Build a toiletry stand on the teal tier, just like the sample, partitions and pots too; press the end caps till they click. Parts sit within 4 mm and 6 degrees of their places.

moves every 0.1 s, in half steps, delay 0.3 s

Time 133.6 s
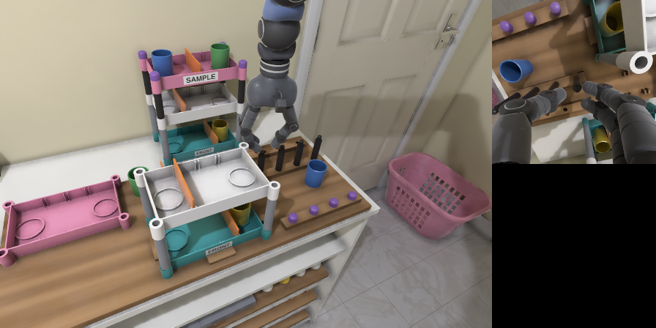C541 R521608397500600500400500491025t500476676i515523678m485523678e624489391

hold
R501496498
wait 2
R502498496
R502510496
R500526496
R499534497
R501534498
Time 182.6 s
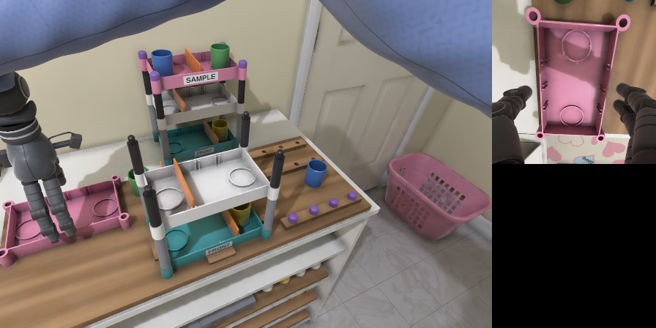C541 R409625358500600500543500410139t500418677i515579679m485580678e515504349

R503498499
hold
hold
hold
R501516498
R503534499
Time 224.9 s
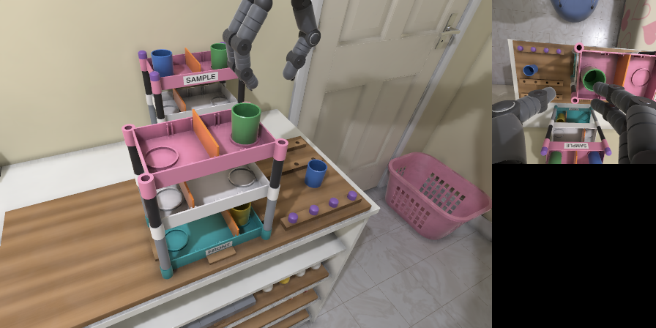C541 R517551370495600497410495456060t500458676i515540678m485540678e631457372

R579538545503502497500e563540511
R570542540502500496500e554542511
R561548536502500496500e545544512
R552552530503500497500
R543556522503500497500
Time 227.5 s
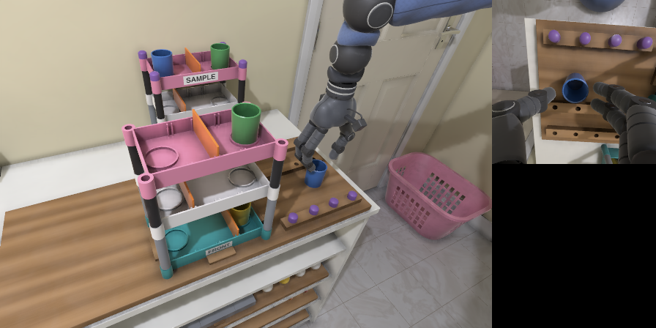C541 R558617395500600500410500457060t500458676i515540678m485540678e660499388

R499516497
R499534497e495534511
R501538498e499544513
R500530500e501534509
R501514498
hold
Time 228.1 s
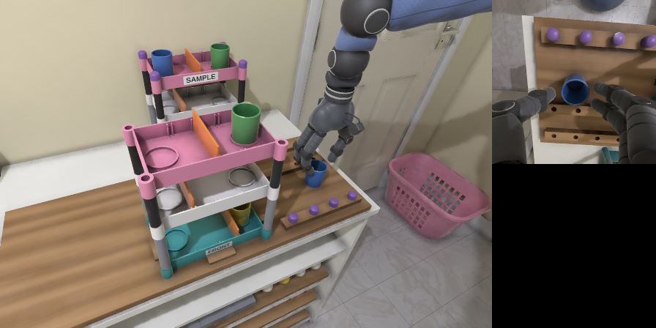C541 R557620395500600500410500457060t500458676i515540678m485540678e659502389

hold
hold
Rt500504500i500496500m500496500
Rt500505500i500495500m500495500
Rm500495500
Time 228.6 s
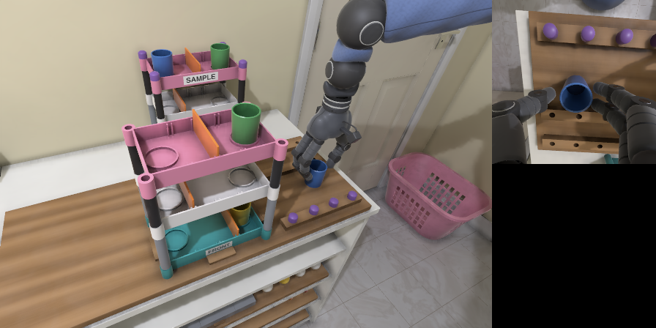C541 R558626395500600500410500457060t500458676i515540678m485540678e660506390

Rt500505500i500495500m500495500
Rt500505500i500495500m500495500
Rt500505500i500495500m500495500
Rt500505500i500495500m500495500
Rt500501500i500499500m500499500
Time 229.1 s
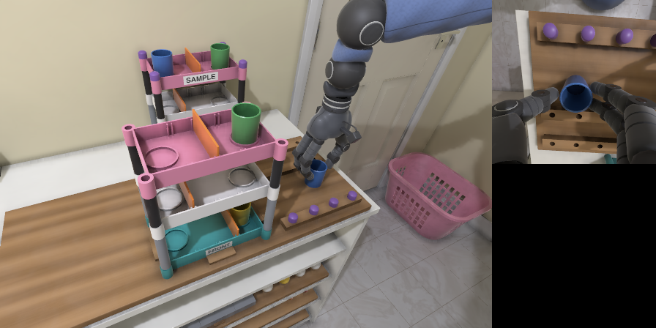C541 R558626395500600500410500457048t500464676i515535678m485534678e660506390

Rt500505499i500496499m500496499
Rt500510497i500492498m500492498
R499494497t500514496i500490497m500489497
R499476497
R499452497t500514496i500489497m500489497
R500432496
R500420496e511474489
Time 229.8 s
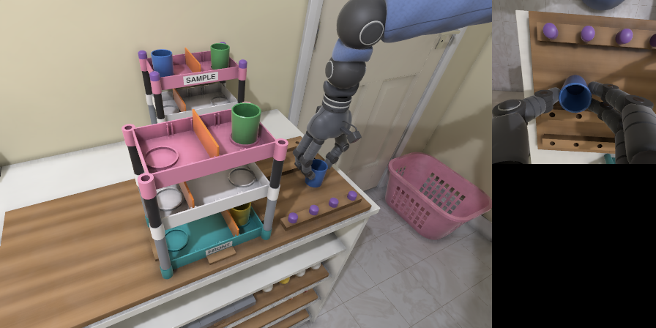C541 R558625395500600500410500457041t500468676i515531678m485531678e660506390

R499406497e508466486
R499394497e506464485
R499392497e506464485
R497394497e501450481
R493400495e493434475
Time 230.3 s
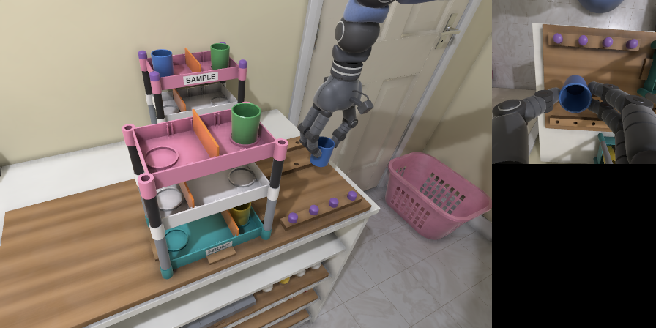C541 R557607395499600500410500457040t500468676i515531678m485531678e663500387

R489402491e486424471
R480406485e479426472
R473414480e473434476
R462422476e463440479
R454426470e456446482
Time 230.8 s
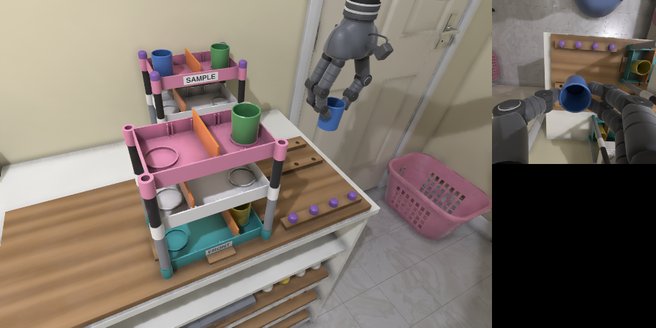C541 R556576394499600500410499457040t500468676i515531678m485531678e663483380

R443432464e448436474
R435436458e439422464
R425442452e432434470
R420448448e430454482
R416460446500502500500e425466487
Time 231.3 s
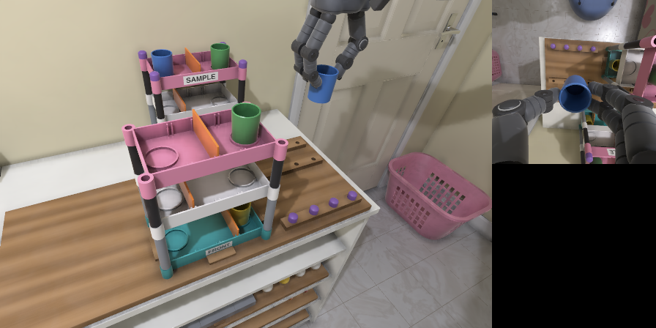C541 R543556387500600500410500457040t500468676i515531678m485531678e652464373

R412466447e421470487
R411470444e419474486
R411472442e420476485
R409476441e420480485
R409480441e417482481
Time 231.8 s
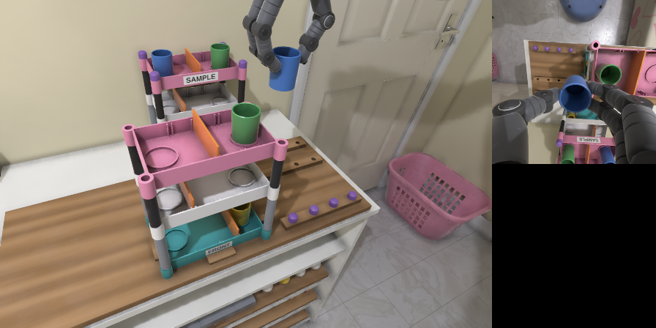C541 R520545373501600500409501458040t500468676i515531678m485531678e630449366

R409482443e419468460
R409484443e419466456
R411488442e420484469
R416496446e421498481
R426508454e429508488
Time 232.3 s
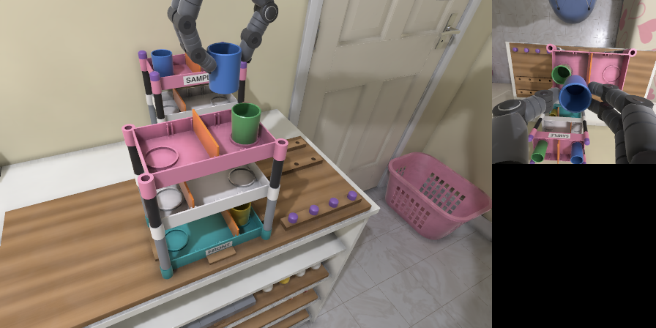C541 R497540359501600500409501457040t500468676i515531678m485531678e606440357

R440516462e441512495
R459528473
R479540483
R492552493
R499556497
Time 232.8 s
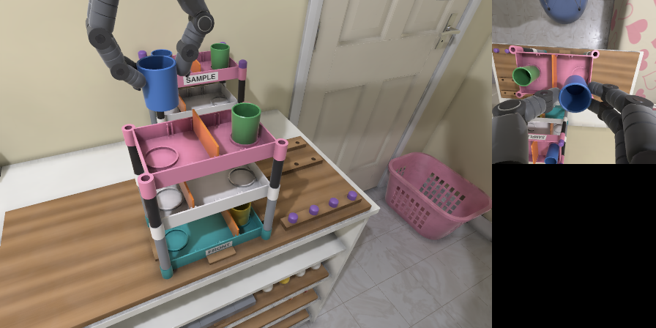C541 R474542345501600500409501457040t500468676i515531678m485531678e585438350

R501550498e491540537
R500540496
R500522496
hold
hold
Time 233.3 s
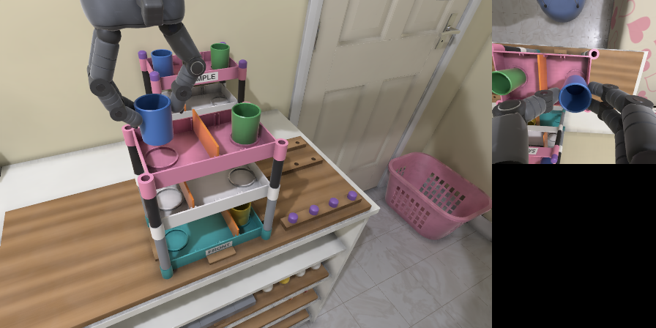C541 R472556345501600500409500458040t500468676i515531678m485531678e580446356

hold
R499502497
R499508497502500501500
R499514497
R500518496
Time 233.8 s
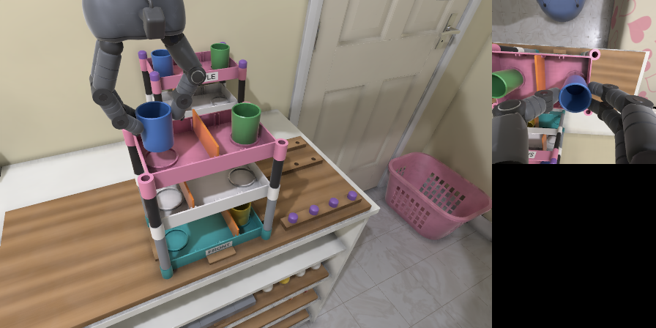C541 R472558344500600500409500458040t500468676i515531678m485531678e579448358

R500518496
R502516496
R502514496
R502510496
R499506497
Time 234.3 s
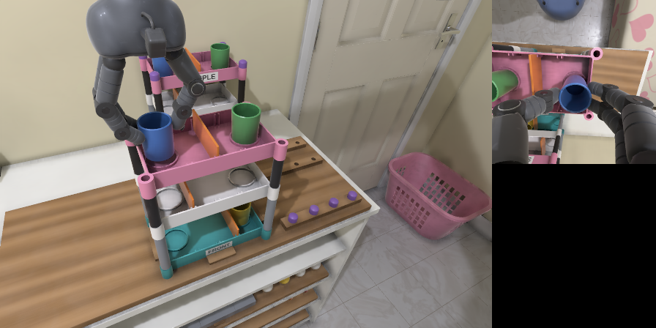C541 R472562344500600501409500458040t500468676i515531678m485531678e578450360

R499504497
hold
R502498496
hold
hold
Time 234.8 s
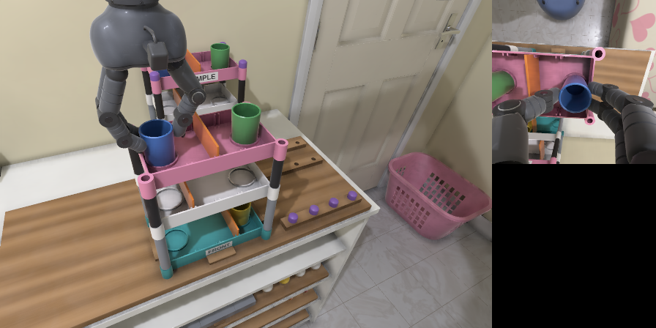C541 R472566344500600500409500458040t500468676i515531678m485531678e577452361

R499498497t500510497i500492498m500492498
Rt500503499i500497499m500497499
Rt500499500i500501500m500501500
Rt500498500i500502500m500502500
Rt500497500i500503500m500503500
Rt500496500i500504500m500504500
Rt500493500i500508500m500508500
Ri500506500
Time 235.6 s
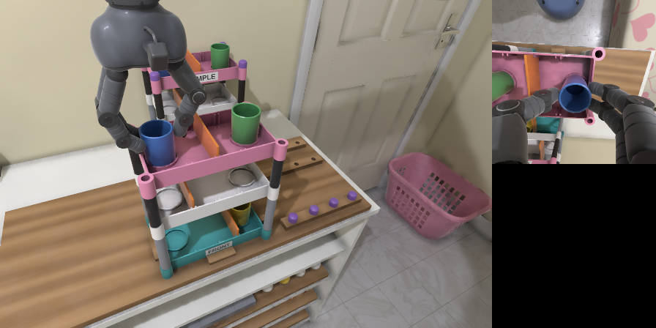C541 R472566344500600501409500458044t500466676i515533678m485532678e577452361

hold
hold
hold
hold
R502494496
R502482496e503492493
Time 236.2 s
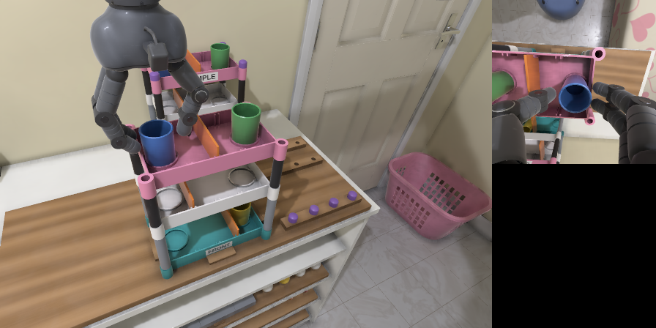C541 R472566344500600501409500458059t500459676i515540678m485540678e577452361

R499470497e505486489
R500464496
R500466496
R499478497
hold
hold
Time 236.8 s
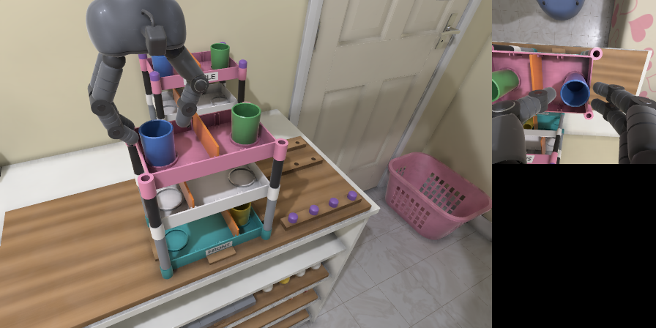C541 R472561344500600501409500458059t500459676i515540678m485540678e579449359

R502498496
hold
hold
R502498494
hold
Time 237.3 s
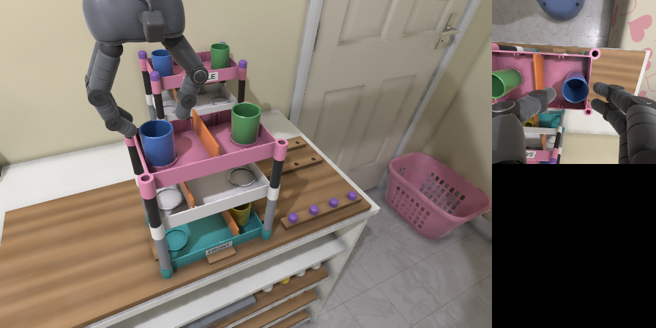C541 R472558344500600501409500458059t500459676i515540678m485540678e579448358

hold
hold
R511480500t500508500i500492500m500492500
R524464504t500511500i500488500m500488500
R548462509t500511500m500488500e550484503
R567470515t500503500i500498500m500498500e568488508
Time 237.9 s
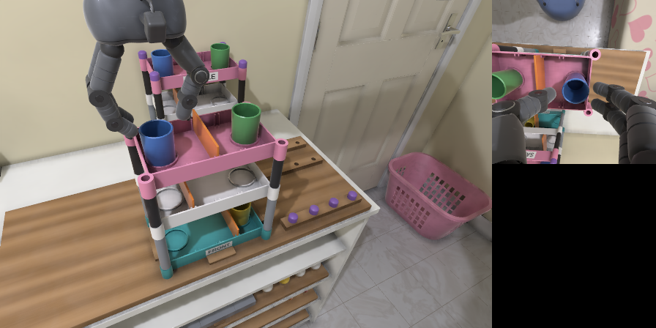C541 R472558344500600501409500458059t500459676i515540678m485540678e579448358

R585478520t500507499i500495499m500495499e582496516
R599486523t500502500i500497500m500497500e592504523
R604492525t500504500i500496500m500496500e599508523
R604496525i500497501m500497501e599512521
R604498525t500510497i500493498m500493498e600516519
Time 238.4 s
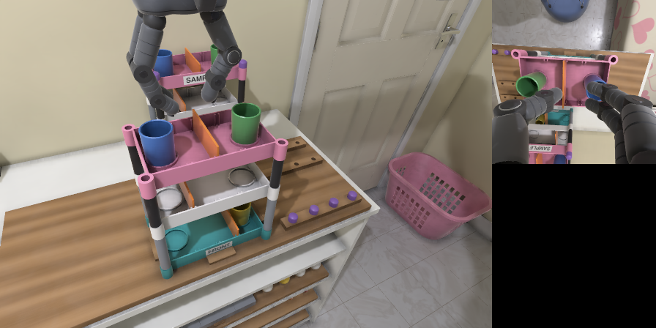C541 R487551348499600501409500457038t500470676i515530678m485530678e596445360

R604504525t500501500i500498500m500498500e600522519
R600510524t500507498i500494498m500494498e595528517
R595516522t500496502i500502501m500502501e589532515
R585522520e580534516
R577528518e571538516
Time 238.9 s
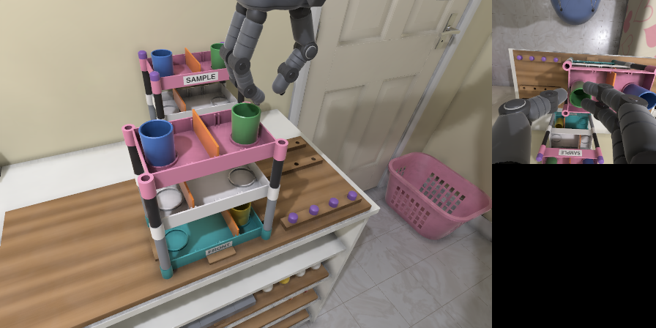C541 R516551356499600501410499457022t500478675i515523677m485523677e625448366

R567538515e562542517
R562546512e555544518
R554552511e546546521
R544558509e538548522
R534568505e527550524
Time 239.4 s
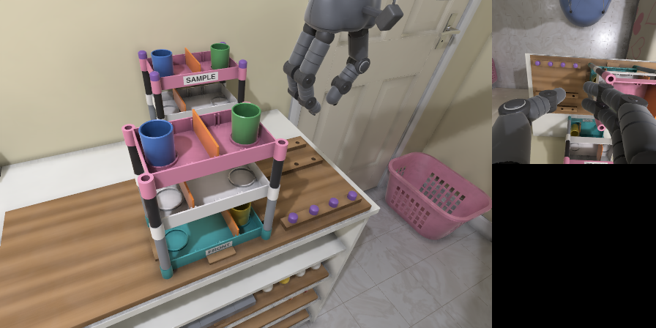C541 R539559362499600500410499457027t500475676i515524678m485524678e648458369

R526576504e518548525
R517584501500500500500e508548527
R509590499e499548530
R505598498e490550530
R502602496e485552531
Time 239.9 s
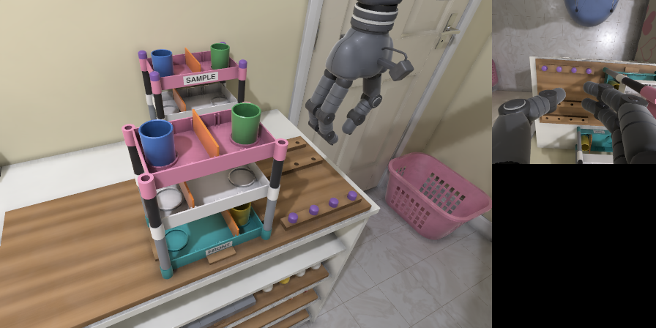C541 R551577365500600500409500458027t500474677i515524678m485524678e656470375

R502602496e483552532
R502594496
R502582496499498502500e493570532
R502570496e503588534
R501552498e506578526
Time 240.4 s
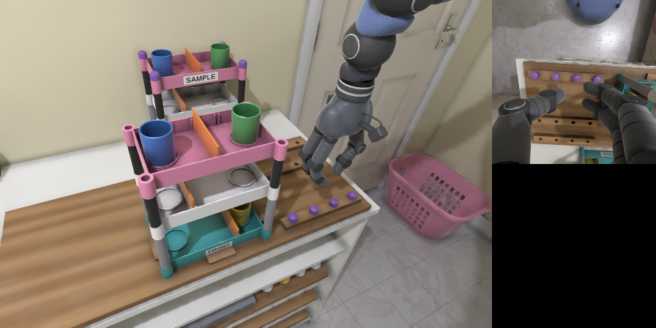C541 R552605366500600500409500458027t500474677i515524678m485524678e651482383

R501538498e504552517
R499518497502500501500e503526508
hold
hold
hold
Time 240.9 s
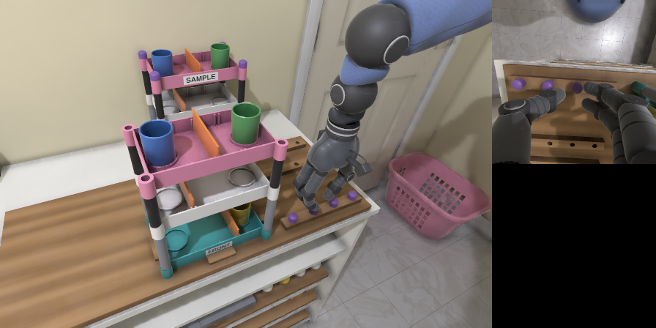C541 R552624366500600500410500457027t500474677i515524678m485524678e649499391

R501498498
hold
hold
R498498499
hold
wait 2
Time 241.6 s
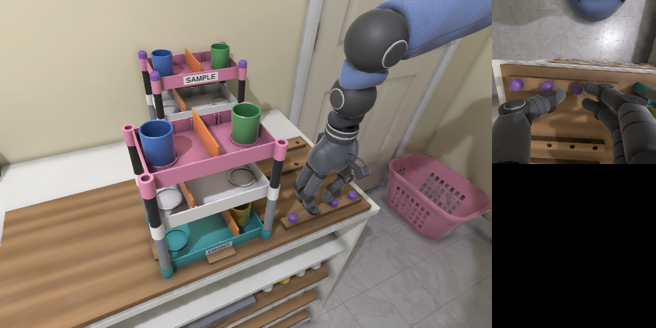C541 R552625366500600500410500457027t500474677i515524678m485524678e649499391

R499498497
R497504497
R497508497
R500508496
R502508496
R502508496e507520505
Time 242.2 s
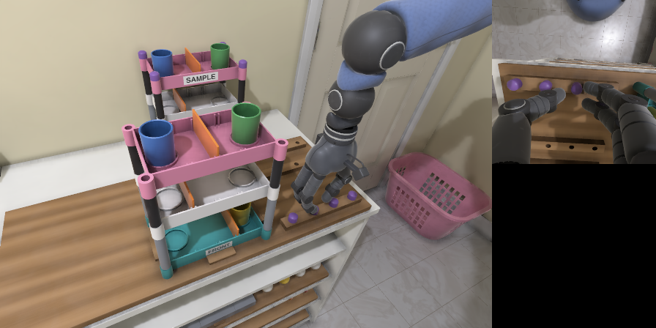C541 R552626366500600500410500457027t500474677i515524678m485524678e648500391

R501508498e508528506
R499508497e510526506
R499508497e508524506
R499508497e507518505
R499510497
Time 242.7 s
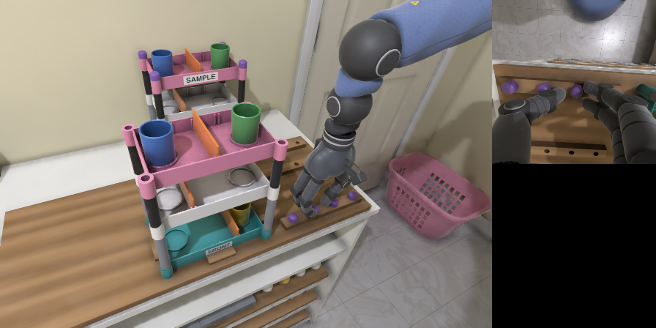C541 R552629366500600500410500457027t500474677i515524678m485524678e648503392

R499508497
R501498498
hold
hold
hold
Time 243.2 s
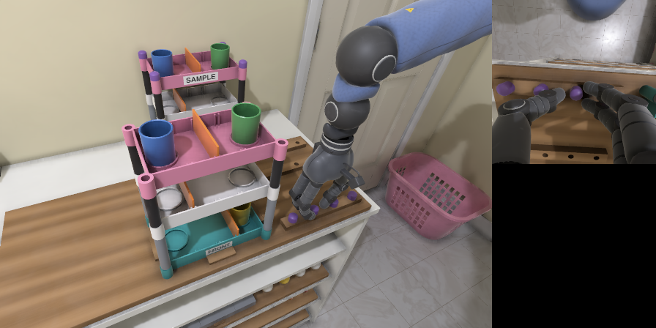C541 R551631366500600500410500457028t500474676i515524678m485524678e647506393

hold
Rm500501501
Rt500502500i500498500m500499500
Rt500505500i500496500m500496500
R502498496
Rt500505500i500496500m500496500
Rt500505500i500496500m500496500
Rt500505500i500496500m500496500
Rt500505500i500496500m500496500
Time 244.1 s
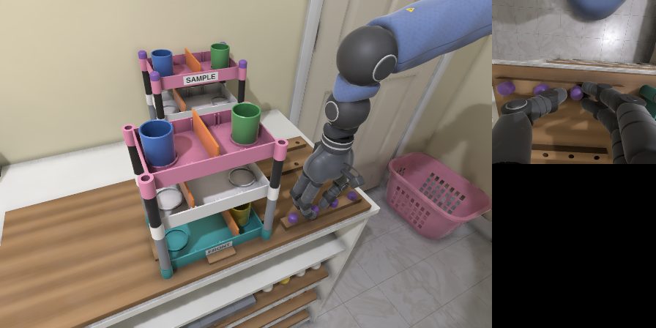C541 R552631366500600500410500457023t500477677i515522678m485523678e648506393

R499498497t500505500i500496500m500496500
Rt500501500i500501500m500496500
Ri500499500m500500501
Rt500509496i500493497m500494497
Rt500520491i500484494m500487494
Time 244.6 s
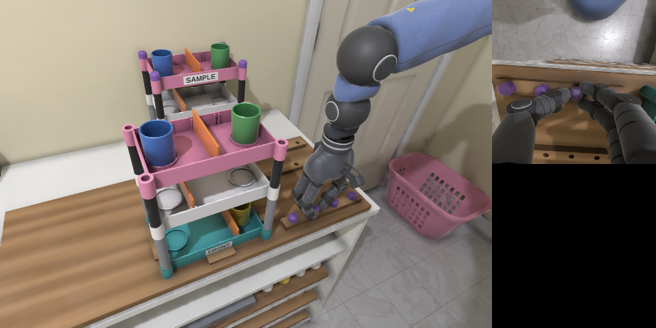C541 R552631366500600500410500457012t500483677i515517678m485517678e647506393

Rt500529485i500478490m500479490
R500480496t500527486
R500458496i500478490
R499436497t500525487i500477490
R499422497e523470486
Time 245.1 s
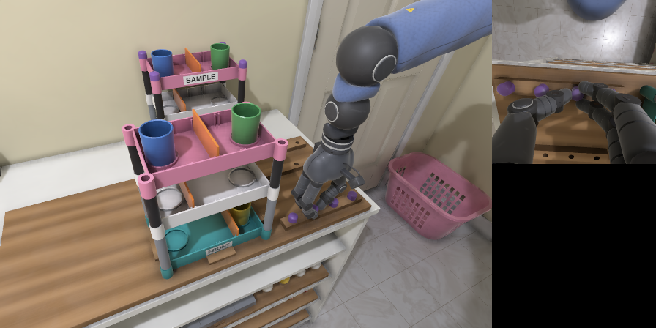C541 R552631366500600500410500457007t500486676i515516678m485514677e648506393

R499408497e522462483
R499398497501498498500e522462483
R499392497501494498500e521460480
R499390497501492498500e519460480
R499390497498492499500e518458477
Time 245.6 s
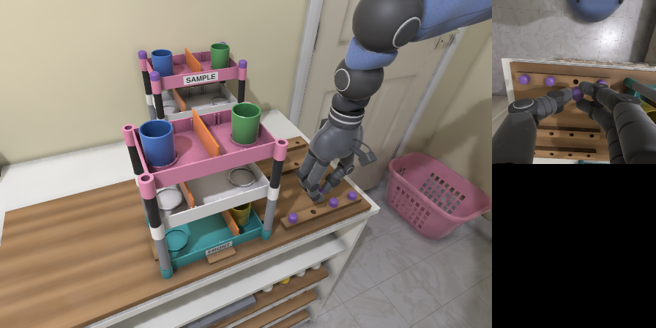C541 R552613366499600500410500457006t500487676i515516678m485514677e652499390

R497392497498494499500e511460479
R490398498501494498500e500452478
R482404497501492498500e490436472
R473412493501492498500e483420463
R464420492501494498500e477410456
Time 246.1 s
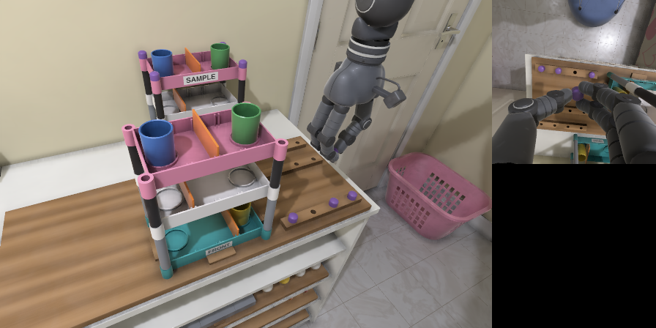C541 R552584366499600500413499452006t500487676i515516678m485514677e657487384

R457430493500494500500e467412454
R451440493500494500500e460432466
R440450493500492500500e447454481
R429456493500492500500e438466488
R420464489500492500500e428470490
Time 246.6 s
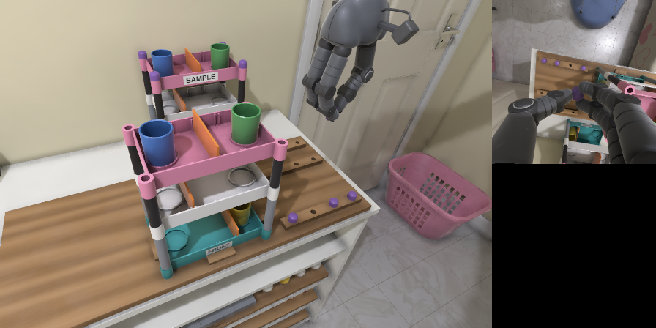C541 R543561365500600500416500446006t500487676i515516678m485514677e651464373

R415472487500494500500e421472492
R406480487500492500500e412476492
R398488486501490503500e406484492
R393496487501492503500e404490491
R393502487501492503500e402494492
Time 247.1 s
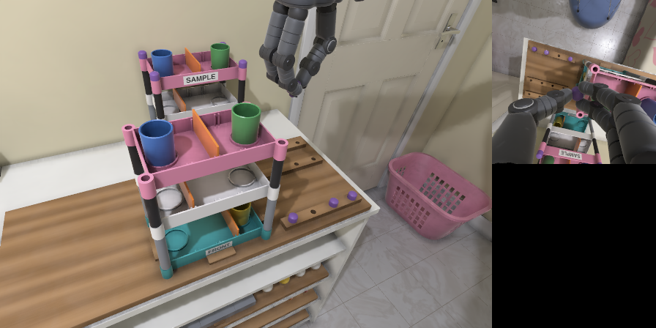C541 R523550363501600500420501440006t500487676i515516678m485514677e631451368

R394506485501492503500e402498490
R396506485501492503500e401502488
R396508485501492503500e400506485
R395510487501494503500e401510483
R403510488501494503500e408514482
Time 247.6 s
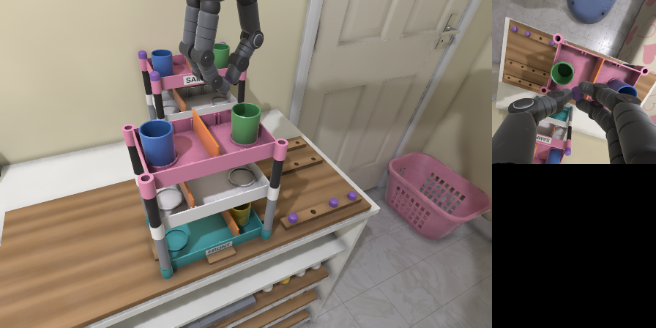C541 R497549360501600500425501434006t500487676i515516678m485514677e603447363

R412512488e416516483
R427512489501498503500
R442514494
R463520496
R480526496
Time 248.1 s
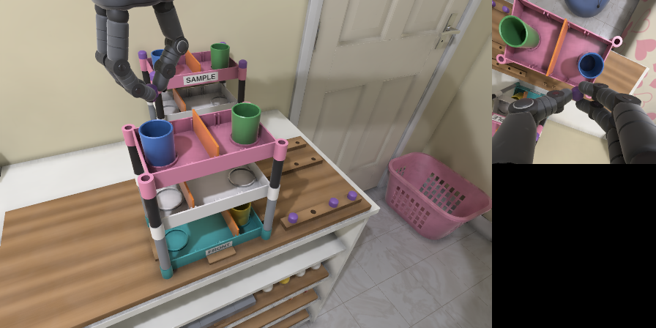C541 R466553357501600500429501429006t500487676i515516678m485514677e576448357

R493530497
R500534496
R502522496
hold
hold
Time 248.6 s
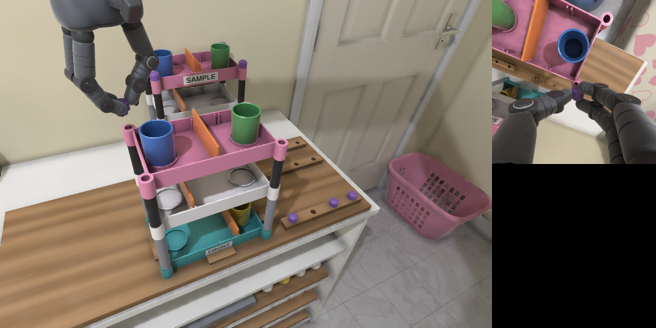C541 R457559356500600501430500429006t500487676i515516678m485514677e566453357

hold
hold
R499500497498500499500t500524488
R500504500491500501500
R502506501488500502500e509518521
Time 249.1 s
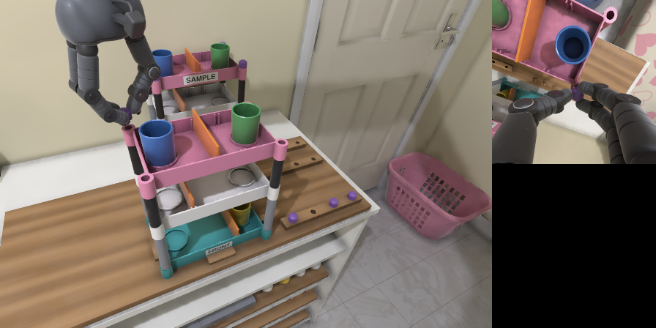C541 R457563356500600501430500429006t500487676i515516678m485514677e566455358

R502508501493500501500
R502506496
R500506496
R500506496
R500508496
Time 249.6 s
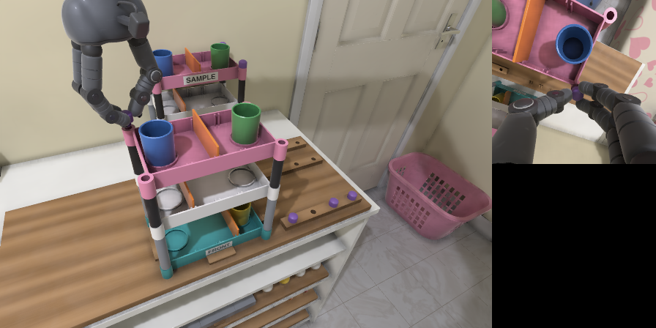C541 R457565357499600495430495429006t500487676i515516677m485514677e567457361

R501508498
hold
Ri500476489m500481492
R500500496
hold
